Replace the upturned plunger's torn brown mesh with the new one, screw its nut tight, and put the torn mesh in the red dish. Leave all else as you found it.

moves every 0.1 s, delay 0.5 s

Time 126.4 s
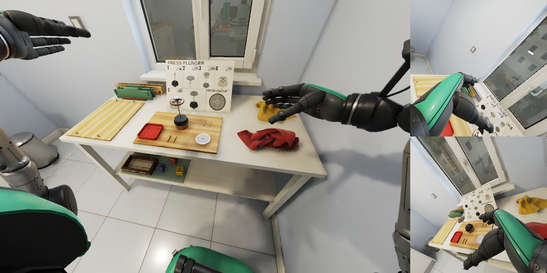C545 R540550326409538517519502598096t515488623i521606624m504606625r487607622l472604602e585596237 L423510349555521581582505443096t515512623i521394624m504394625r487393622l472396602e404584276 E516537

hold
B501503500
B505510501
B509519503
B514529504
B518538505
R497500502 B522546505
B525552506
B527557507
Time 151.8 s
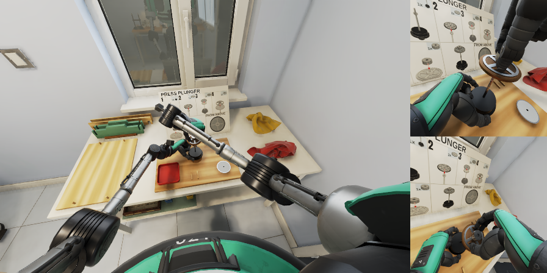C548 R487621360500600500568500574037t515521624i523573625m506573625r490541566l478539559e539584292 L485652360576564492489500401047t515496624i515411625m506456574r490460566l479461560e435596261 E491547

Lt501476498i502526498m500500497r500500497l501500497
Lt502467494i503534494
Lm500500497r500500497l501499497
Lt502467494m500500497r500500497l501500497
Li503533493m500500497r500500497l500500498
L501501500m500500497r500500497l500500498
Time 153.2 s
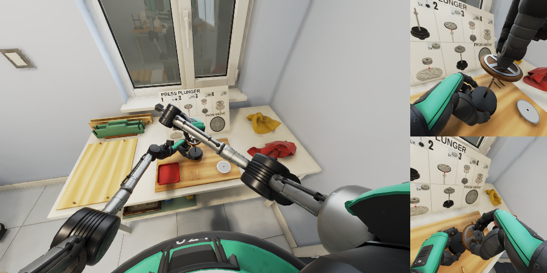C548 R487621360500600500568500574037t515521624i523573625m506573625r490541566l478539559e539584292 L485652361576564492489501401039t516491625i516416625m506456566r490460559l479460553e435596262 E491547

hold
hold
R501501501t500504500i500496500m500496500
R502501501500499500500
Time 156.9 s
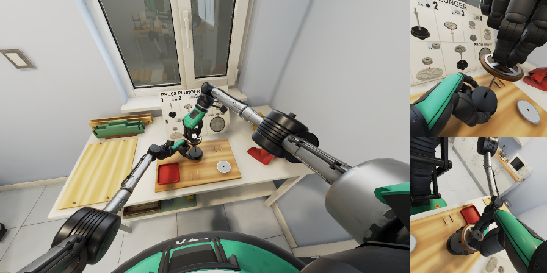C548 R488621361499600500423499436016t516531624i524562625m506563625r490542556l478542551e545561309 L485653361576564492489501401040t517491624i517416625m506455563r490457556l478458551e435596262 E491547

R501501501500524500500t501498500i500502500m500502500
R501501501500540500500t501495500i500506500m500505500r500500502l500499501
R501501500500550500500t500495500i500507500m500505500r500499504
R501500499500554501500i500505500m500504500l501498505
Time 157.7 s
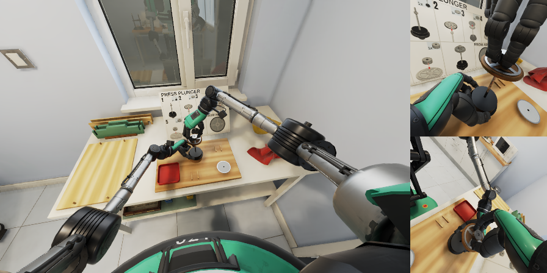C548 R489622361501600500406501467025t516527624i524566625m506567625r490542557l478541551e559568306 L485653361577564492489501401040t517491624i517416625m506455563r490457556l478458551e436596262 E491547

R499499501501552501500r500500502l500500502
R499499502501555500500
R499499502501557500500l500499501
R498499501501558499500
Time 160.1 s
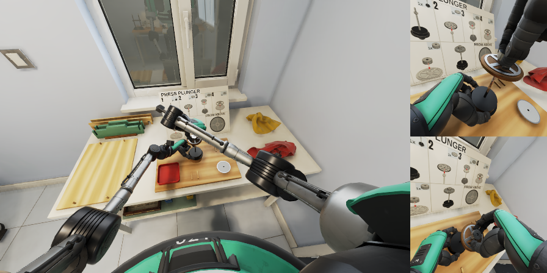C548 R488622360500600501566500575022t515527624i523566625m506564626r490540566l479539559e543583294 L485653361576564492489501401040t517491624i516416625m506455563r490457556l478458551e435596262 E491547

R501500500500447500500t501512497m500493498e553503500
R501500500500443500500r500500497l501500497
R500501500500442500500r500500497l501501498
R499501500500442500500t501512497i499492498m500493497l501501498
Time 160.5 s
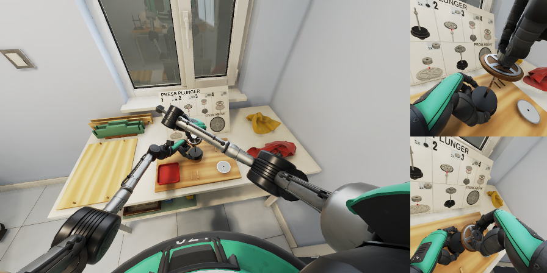C548 R488622360500600500564500577020t515529624i524566626m506564625r490540566l479539559e544584294 L485653361576564492489501401040t517491624i516416625m506455563r490457556l478458551e435596262 E491547

R499501500499444501500t501514496i499491498m500492497r500500497l500500498
R500501500499446501500t501515495i499491497m500492496l500500498
R500501500499448501500r500501497l500500498e510479513
R500502501499449501500l500501498 L501506499
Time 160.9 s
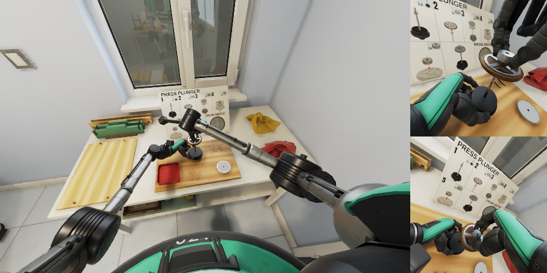C548 R488622360501600500502500600017t516530624i524564625m506561625r490540563l479539556e562584294 L485652361576564492489500401040t516491624i516416625m506455563r490457556l478458551e435596262 E491547

R500501501499449500500
R499501501499448500500r500501498l500501499
R499501501499447500500
R500501501499451500500
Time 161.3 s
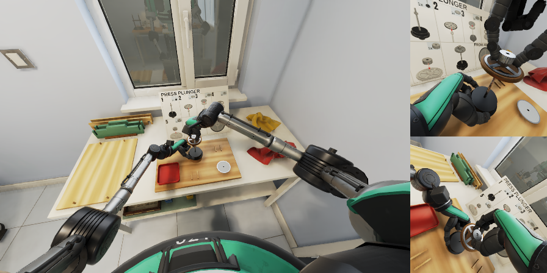C548 R488622360501600501429500570017t515531624i524564626m506561625r490540560l479540554e575578296 L485652361576564492489501401040t516491624i517417625m506455563r490457556l478458551e435596262 E491547

R500501501499455500500r499501499l500501499e448474516
R500501501499463500500
R500500501500479500500
hold
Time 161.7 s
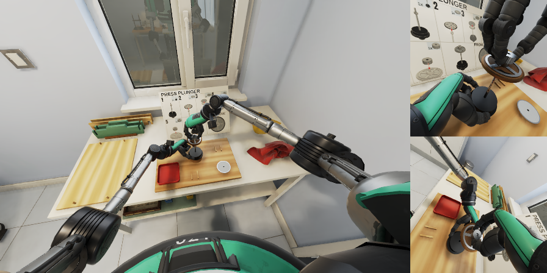C548 R488622361501600501400501503016t515531624i524563625m506561625r490541557l478541552e570571303 L485652361576564492489501401040t516491624i517417625m506455563r490457556l478458551e435596262 E491547

R502501501500499499500
hold
hold
R501501501501502500500t502510498i499495499m500495499
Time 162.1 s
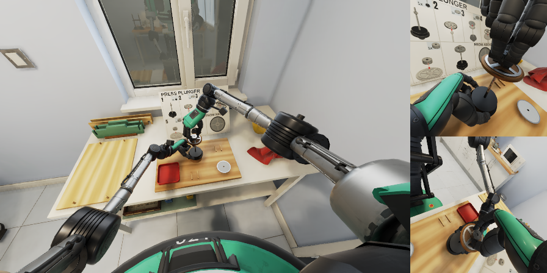C548 R488621361499600500419499442016t515530624i524563625m506561625r490542556l478542551e549562309 L485652361576564492489500401040t516491624i517417625m506455563r490457556l478458551e435596262 E491547

R501501501501503500500t500502500i500499500m500499500
R501501501500505500500t500499500i500501500m500501500
R501501501500509500500t500499500i500502500
R501502501500524499500t500499500i500502500m500502500
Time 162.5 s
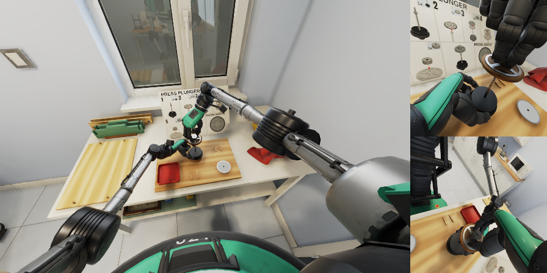C548 R488621361499600499423499437017t515530624i524563625m506560624r490542556l478542551e545560309 L485652361576564492489500401040t516491624i517417625m506455563r490457556l478458551e435596262 E491547

R502501500500540500500t501499500i500503500m500503500e554521490
R502501500500549500500t501496500i500504500m500508500r500499502l500499501
R502500500501552501500i500504500r500498506l501497503
R500500500501552501500r500499505l501498506
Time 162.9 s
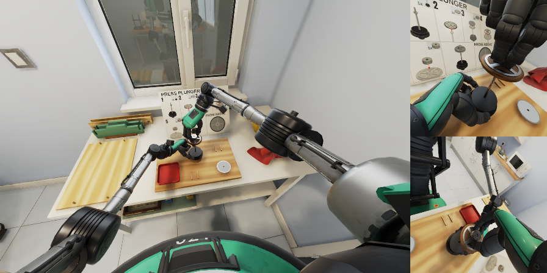C548 R488621361499600500421499439019t514528624i524564625m506561625r490542556l478542551e547561309 L485652361576564492489500401040t516491624i516417625m506455563r490457556l478458551e435596262 E491547

R499499500501551502500l500499504e529511485
R499499500501549502500r500500502l500500502
R499499500501550501500r500500502l500500502
R499498500501552501500
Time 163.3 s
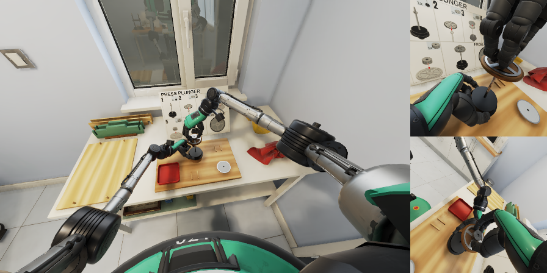C548 R488622361501600500401501483025t515526624i524567625m506566625r490542556l478542551e565568306 L485652361576564492489500401040t516491624i516417625m506455563r490457556l478458551e435596263 E491547

R498498501501555501500r500500502
R499499502501557500500r500500502l501500502
R498499502501558500500r500500502
R498498502501558500500r500500502e450509501
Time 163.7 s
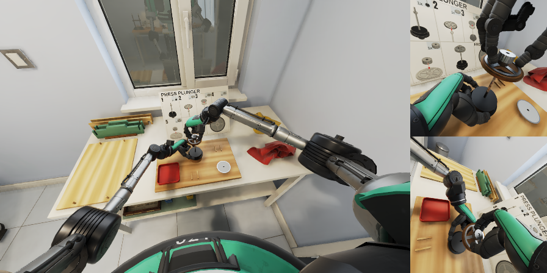C548 R488622360501600499415501553032t515523624i524570625m506570625r490541561l478540556e577573300 L485652361576564492489500401040t516491624i516417625m506455563r490457556l478458551e435596263 E491547

R499499502501558500500l500499501 Lt499466494
R499499502501557499500
R499499501501539499500
R499499500501517499500
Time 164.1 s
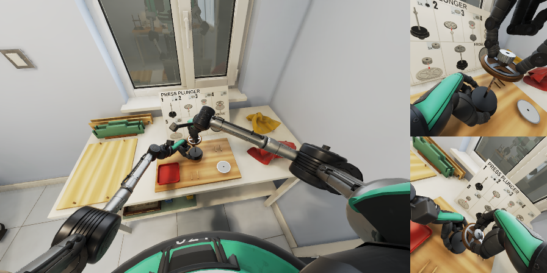C548 R488622360500600499477501597032t515523624i524570625m506570625r490541564l478540558e570580297 L485652361576564492489500401040t516491624i516417625m506455563r490457556l478458551e435596263 E491547

hold
hold
hold
hold
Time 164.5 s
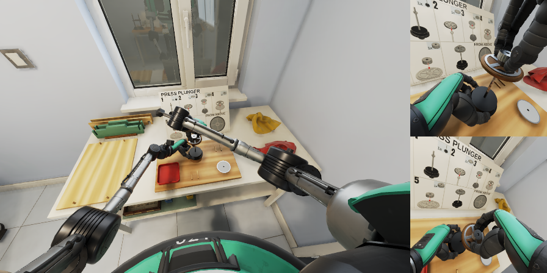C548 R488622360499600499557501582032t515523624i524570625m506570625r490541566l478539560e548582297 L485652361576564492489500401040t516491624i516417625m506455563r490457556l478458551e435596263 E491547

R500500502
R500500503
hold
hold
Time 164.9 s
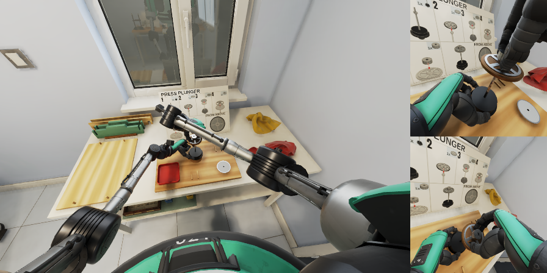C548 R488622360500600500568500573032t515523624i524570625m506570625r490540566l478539560e543581296 L485652361576564492489500401040t516491624i516417625m506455563r490457556l478458551e435596263 E491547

hold
R500500501500499500500t500504500i500496500m500496500
R501500501500498500500t500505500
R501500501500498500500t500505500i500495500m500495500
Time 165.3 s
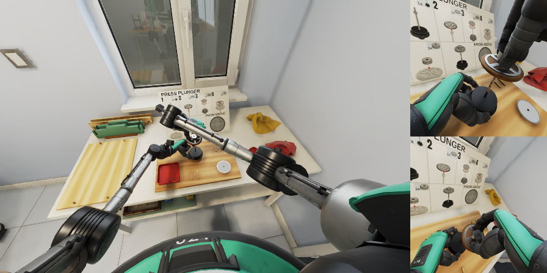C548 R488622360500600500568500573032t515523624i524570625m506570625r490540566l478539560e543581297 L485652361576564492489500401040t516491624i516417625m506455563r490457556l478458551e435596263 E491547

R501500501500498500500t500504500i499495500m500495500
R501500501500497500500t500504500i500495500m500495500
R501500501499497500500t500499500i500495500m500495500
R500500501499498500500t500503499i500499499m500499499
R500500501500494500500t501510497i499497498m500497498r500500498l501501498
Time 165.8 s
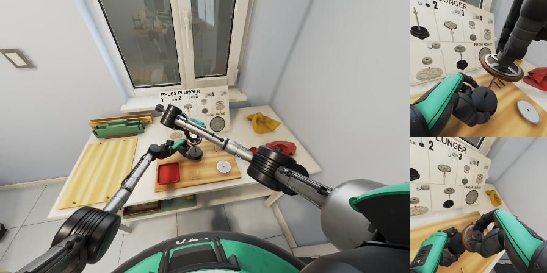C548 R488622361500600500567500574025t515527624i524566625m506567625r490540566l478539560e543581297 L485652361576564492489500401040t516491624i516417625m506455563r490457556l478458551e435596263 E491547

R500501500500475500500t501517495i498495498m499495497r500500497e528501502
R501500500500455500500t501518495i498493498m499493497l501500497
R502500500500445500500t501516495r500500497l501500497
R502500501500443500500i499492498r500500497
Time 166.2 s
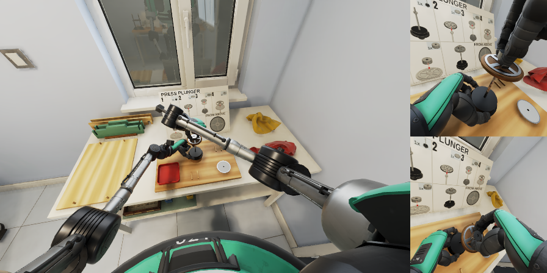C548 R488621361500600500564500577020t515527625i524562626m506563626r490540566l478539560e545581297 L485652361576564492489500401040t516491624i516417625m506455563r490457556l478458551e435596263 E491547

R501501501500442500500l500500498e548487501
R501501501500442500500t499515496r500500497l500500498
R502501501499444501500
R501501501499446501500r500501497l500501498
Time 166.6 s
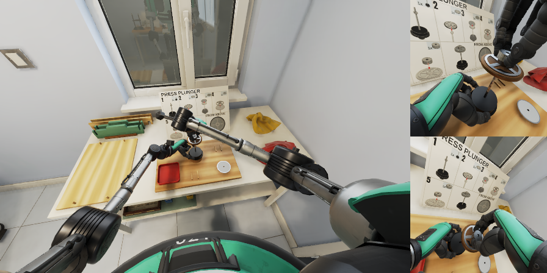C548 R488622361500600500525500597017t516531624i523562625m506563625r490540563l479539557e555582297 L485652361576564492489500401040t517491624i516417625m506455563r490457556l478458551e436596263 E491547

R501501502499449501500e504481511
R501501503499451501500
R501501503500451501500r500501498l500501498
R501501503500448501500
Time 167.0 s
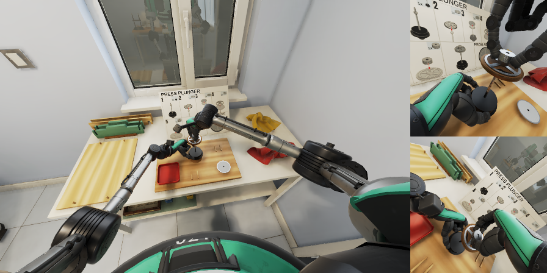C548 R488621361501600500445500584016t516531624i524562625m505563625r490540560l479539554e574577298 L485652361576564492489500401040t517491624i516417625m506455563r490457556l478458551e435596263 E491547

R501501504499448500500
R500501504499453500500t498514495i499491497r500502499
R499501503500459500500
R500501502500467500500
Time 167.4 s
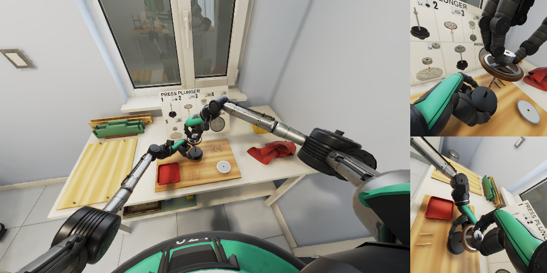C548 R488621361501600500403501525016t516531624i524562625m505563625r490541558l478540553e576570302 L485652361576564492489500401040t517491624i516416625m506455563r490457556l478458551e435596263 E491547

R500501502500481500500
hold
hold
R500500501500500500500
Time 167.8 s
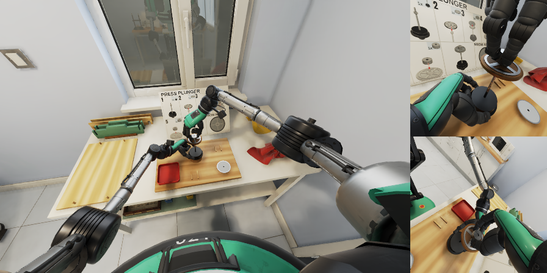C548 R488621361500600500410500457016t516531624i524562625m506563625r490543556l478541551e559565308 L485652361576564492489500401040t517491624i516416625m506455563r490457556l478458551e435596263 E491547

hold
hold
R500501502
R500500501
